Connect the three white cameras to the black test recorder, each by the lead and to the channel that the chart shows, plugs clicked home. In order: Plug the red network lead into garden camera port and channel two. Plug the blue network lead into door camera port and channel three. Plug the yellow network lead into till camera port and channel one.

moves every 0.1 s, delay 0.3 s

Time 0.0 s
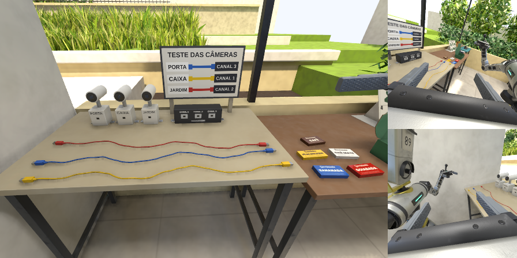C530 R557517299400507502502496600110e610576262 L427527301589507545545498411110e387579232

hold
B500500504
B500500513
B500500526
B500500539
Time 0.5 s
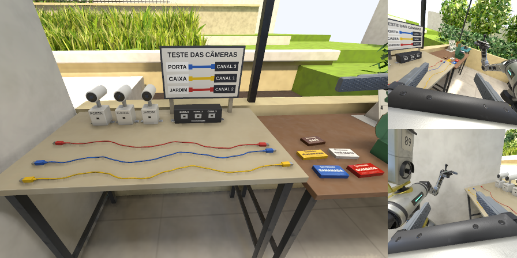C530 R557517299400507502502496600110e610576262 L427527301589507545545498411110e387579232

R499500500 L499500499 B500500551
B500500560
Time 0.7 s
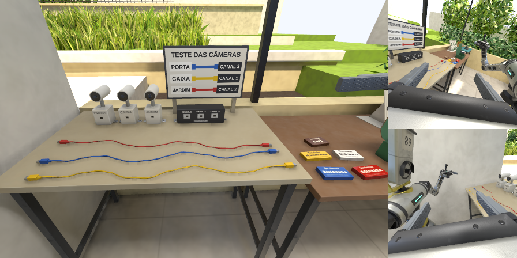C530 R557517299400507502502496600110e610576262 L427527301589507545545498411110e387579232

R499500501 B500500567
B500500572
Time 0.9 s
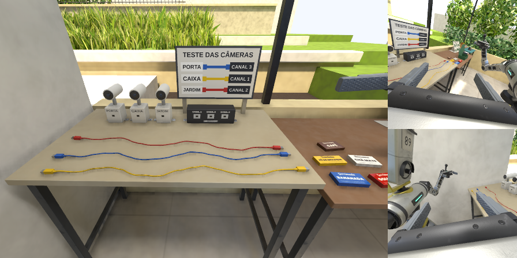C530 R557517299400507502502496600110e610576262 L427527300589507545545498411110e387579232

B500500575
B500500575
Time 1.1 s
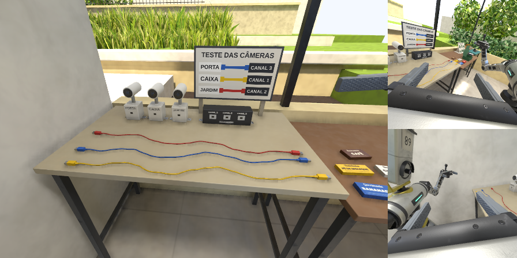C530 R556517299400507502502496600110e610576262 L427527300589507545545498411110e387579231

B500500573
L500500500 B500500568
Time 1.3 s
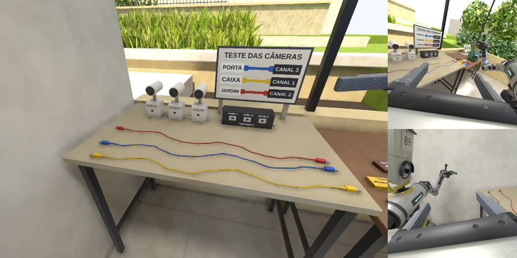C530 R556517299400507502502496600110e610576262 L427527300589507545545498411110e387579231

B500500560
B500500551
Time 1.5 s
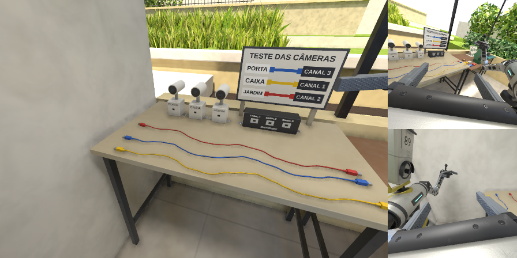C530 R556517299400507502502496600110e610576262 L427527300589507545545498411110e387579231

B500500541
R501500499 B500500528
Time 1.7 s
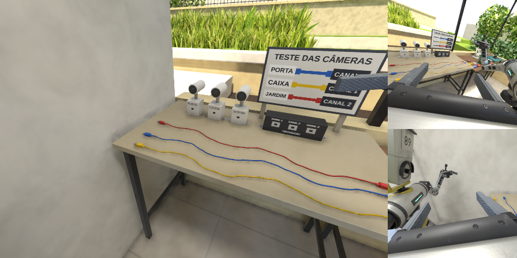C530 R556517299400507502502496600110e610576262 L427527300589507545545498411110e387579231

L501500501 B500500515
B503500502
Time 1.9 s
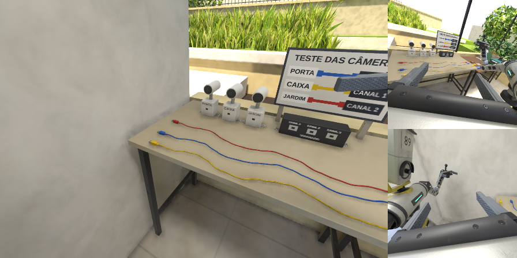C530 R556517299400507502502496600110e610576262 L427527300589507545545498411110e387579231

B510500493
B522500485
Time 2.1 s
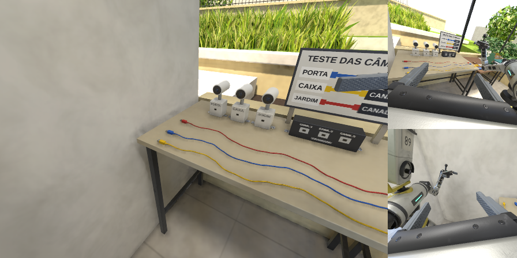C530 R556517299400507502502496600110e610576262 L427527301589507545545498411110e387579232

B533499477
R501501502 L501501503 B544499470
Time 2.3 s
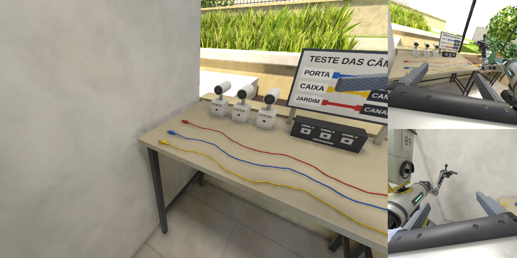C530 R557517299400507502502496600110e610576262 L427527301589507545545498411110e387579232

B552498465
B558498461
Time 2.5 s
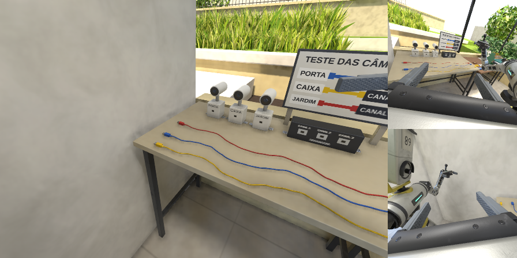C530 R557517299400507503502496600110e610576262 L427527301589507545545498411110e387579232

B562498458
B565498456
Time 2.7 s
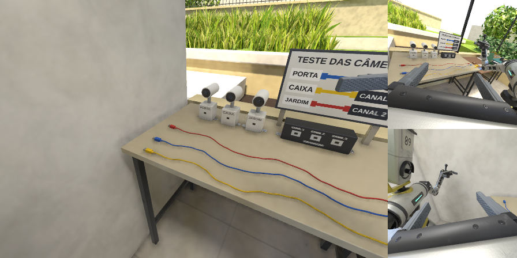C530 R557517299400507503502496600110e610576262 L428527301589507545545498411110e387579232

B566497455
R501500500 B564497456
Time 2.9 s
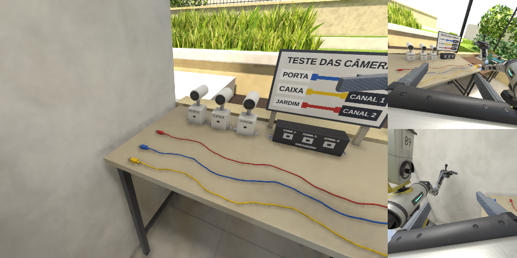C530 R557517299400507503502496600110e610576262 L428527301589507545545498411110e387579232

B560497459
B554498463
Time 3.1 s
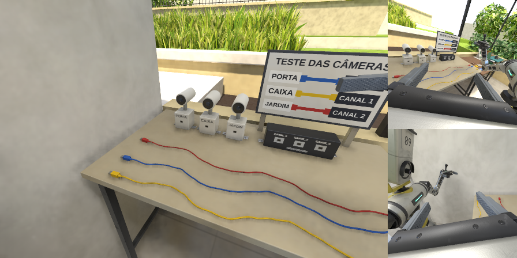C530 R557517299400507503502496600110e610576261 L428527301589507545545498411110e387579232

L500499499 B547499468
B538499474
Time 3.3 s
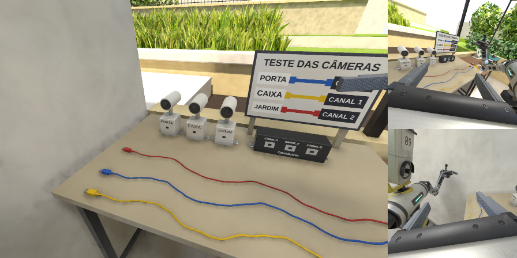C530 R557517299400507502502496600110e610576261 L428527301589507545545498411110e387579231

B527499481
B516500488
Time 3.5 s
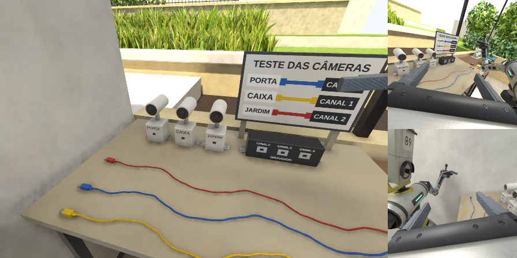C530 R557517299400507502502496600110e610576261 L428527301589507545545498411110e387579231

R499499499 L499500497
R498499499
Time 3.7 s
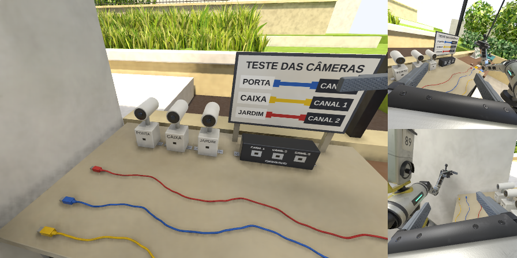C530 R557517299400507502502496600110e610576261 L428527301589507545545498411110e387579231

hold
hold
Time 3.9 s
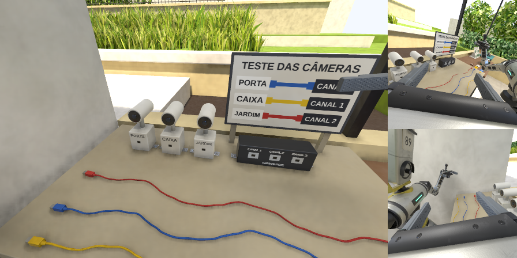C530 R557517299400507502502496600110e610576261 L427527301589507545545498411110e387579231

hold
hold
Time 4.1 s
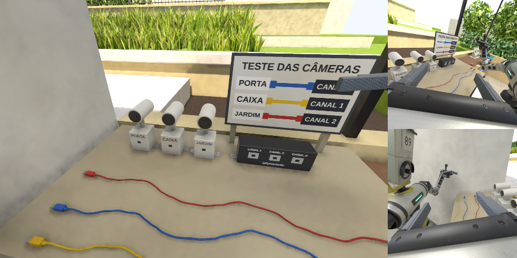C530 R557517299400507502502496600110e610576262 L427527301589507545545498411110e387579232

R503504500500500498496 L500506505500501502494
R507509500499501495492 L499514512500501505487
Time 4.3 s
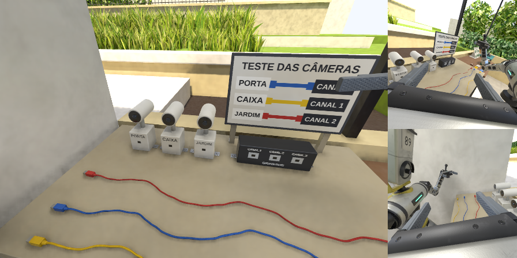C530 R557517299400507502502496600110e610576262 L427527300589507545545498411110e387579231

R512515501498501490500 L498525522499502509500
R515521501498501487496 L497535529499503513493
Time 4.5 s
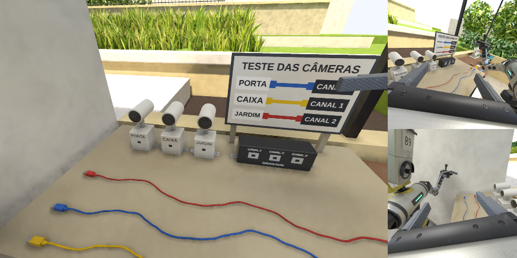C530 R557518299400508502502496600106e610576261 L427528301589508545545498411108e387579232

R518524502498502485500e515488487 L496540534498503515500
R520526502498502484496e521482480 L496542535498503515494
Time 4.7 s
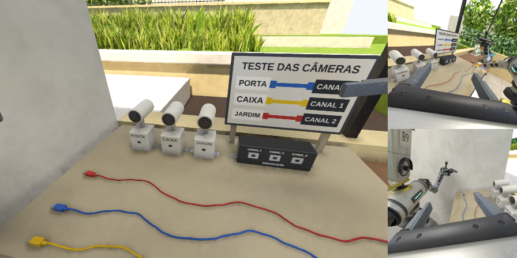C530 R559521299401515503503497600102e612574260 L427533306589514543543501410097e386578233

R520526501498501484500e525476474 L496543536499503515500
R520526501497501484495e524473473 L496543537499503516493
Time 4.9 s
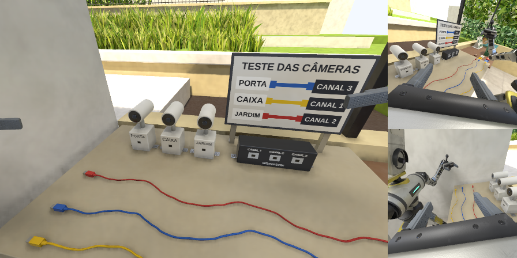C530 R563526299403526504504499600098e616572257 L426542313588524540541504409090e384574235

R520525501497502484500e521472474 L496541536499503515500
R520523501498502485496e517473477 L496539534499502514496
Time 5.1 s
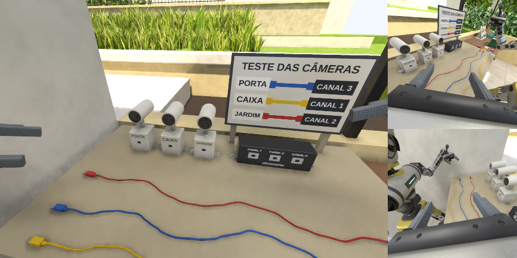C530 R568532299407537504505500600094e621567252 L426551321586534538537507408084e381569238

R519523501498502485500e512477482 L495537531499502515500
R519523501498502485496e510477484 L494534529499502515497e503492529
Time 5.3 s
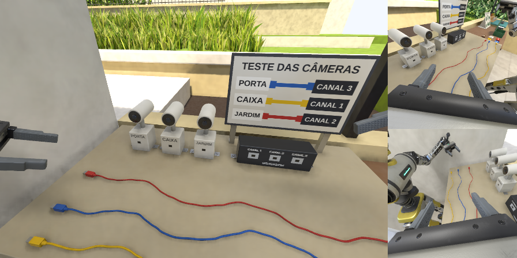C530 R572537300412548504506501600089e625561246 L425560329583544535534511406077e379563243

R520523501498502485500e508479486 L495529525499503516500e509504530
R521524501498502484496e507479486 L497524519498503517497
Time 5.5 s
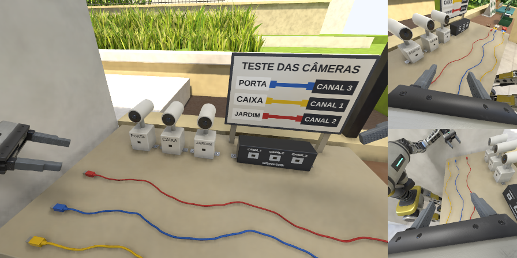C530 R576542300418558505507502600085e628556242 L424568335578553533530513406073e378558248

R522525501497502484500e505482490 L496517514498503518500
R522524501497502484496e503488494 L496513510499504518500
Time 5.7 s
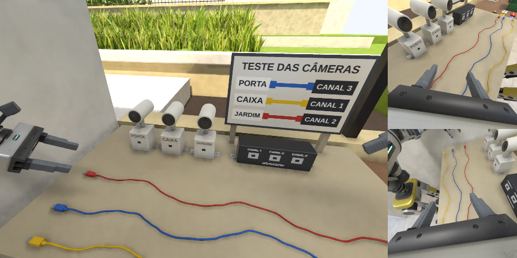C530 R581547300425566505509503600081e630552238 L423575341572562530526516405070e380559254

R522524501498501484500e501494498 L496511508499504519500
R522524501498501484496 L496511507498504519495
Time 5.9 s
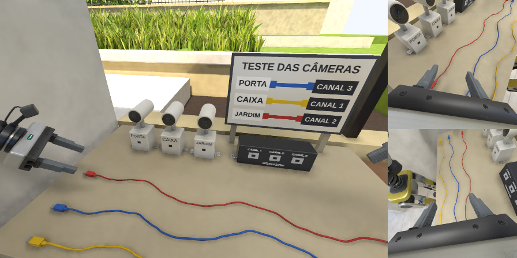C530 R585553300434575504511504599077e631547236 L422579344564572527522517404067e381559260

R522524501497502484500 L496510507498504519500
R523524501497502483496 L495511508498504519497
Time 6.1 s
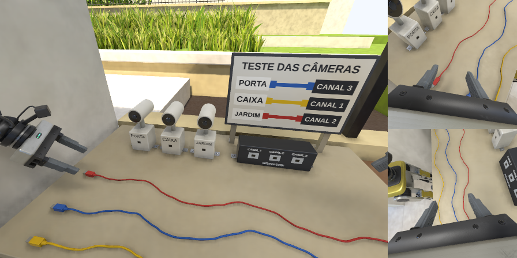C530 R590558300444583503512504599073e632546235 L421582346554580524516519403067e383559264

R523524500498502483500 L495510508498504519500
R522523500498502484496 L495510507499504518497
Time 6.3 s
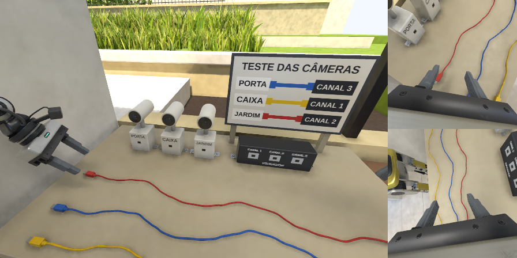C530 R595564301454589502514505599069e632546235 L420584347543588522510519402062e385558268

R522523501498502484500 L495510507499505518500
R523522501498502484495 L495510508498505519497
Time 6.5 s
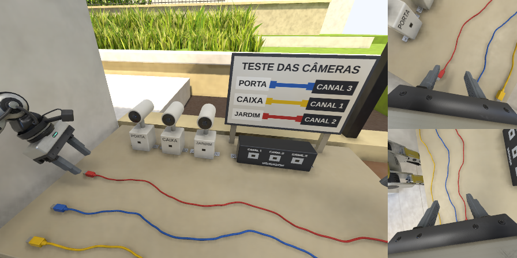C530 R600569301466594501516505599065e632546235 L419586349530593519504519402059e387558272

R523522501497501484500 L495509508498504519500
R523522500497501484496 L495508507498504519497
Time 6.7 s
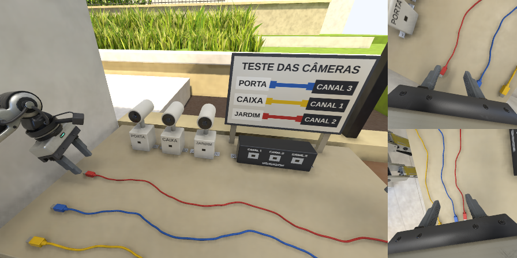C530 R605574301477597500518504598061e632546235 L418589350518597517498518402056e389558275

R522522500498502483500 L495508508498504518500
R523522500498502483496 L495509508499504518500
